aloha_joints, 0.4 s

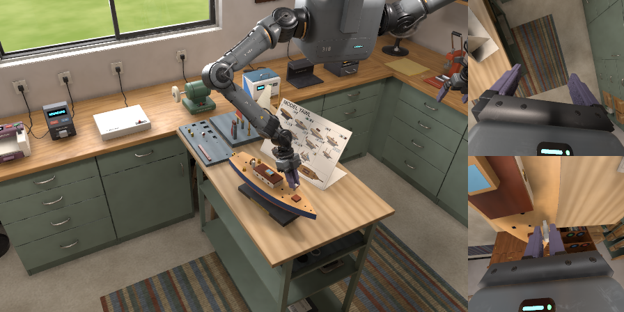R joints 58 60 -124 114 -2 -35 83, 331 -236 161, 38 23 -90, -47 88 3, 17. L joints -23 130 0 128 -62 26 124, 266 428 459, -34 5 -94, 21 98 -3, 94. Torso joints 773. Base. Camera 1478 -717 1237, -78 15 -61, 19 98 0
[-0.408, 2.268, -0.003, 2.237, -1.084, 0.455, 2.164, 1.00, 1.020, 1.048, -2.161, 1.988, -0.033, -0.615, 1.452, 0.18, 0.773, 0.000, 0.000, 0.000]

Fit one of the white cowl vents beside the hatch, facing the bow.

[-0.408, 2.268, -0.003, 2.237, -1.084, 0.456, 2.163, 1.00, 0.919, 1.077, -2.165, 1.972, 0.223, -0.571, 1.268, 0.16, 0.773, 0.000, 0.000, 0.000]
